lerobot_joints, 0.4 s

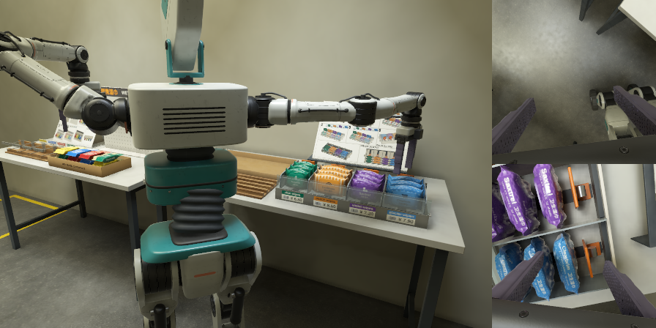R joints 87 117 -83 47 -92 94 -95, 6 -815 152, 0 0 -100, 42 -91 0, 97. L joints -22 126 35 107 124 -87 34, 396 331 292, 0 0 -100, 0 -100 0, 128. Torso joints 358. Base. Camera -926 147 531, 90 -31 -30, -32 -95 2
{"right_j1.pos": 86.9, "right_j2.pos": 117.4, "right_j3.pos": -83.5, "right_j4.pos": 47.0, "right_j5.pos": -91.7, "right_j6.pos": 93.6, "right_j7.pos": -94.9, "right_grip.pos": 76, "left_j1.pos": -22.4, "left_j2.pos": 125.8, "left_j3.pos": 35.1, "left_j4.pos": 107.1, "left_j5.pos": 123.5, "left_j6.pos": -87.3, "left_j7.pos": 34.1, "left_grip.pos": 100, "t1.pos": 358.2, "forward.pos": 0.0, "left.pos": 0.0, "turn_left.pos": 0.0}

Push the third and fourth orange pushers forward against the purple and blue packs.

{"right_j1.pos": 84.6, "right_j2.pos": 114.4, "right_j3.pos": -82.0, "right_j4.pos": 46.7, "right_j5.pos": -90.4, "right_j6.pos": 93.6, "right_j7.pos": -63.0, "right_grip.pos": 100, "left_j1.pos": -22.4, "left_j2.pos": 125.8, "left_j3.pos": 35.1, "left_j4.pos": 107.0, "left_j5.pos": 123.5, "left_j6.pos": -87.4, "left_j7.pos": 34.1, "left_grip.pos": 100, "t1.pos": 357.8, "forward.pos": 0.0, "left.pos": 0.1, "turn_left.pos": 0.0}
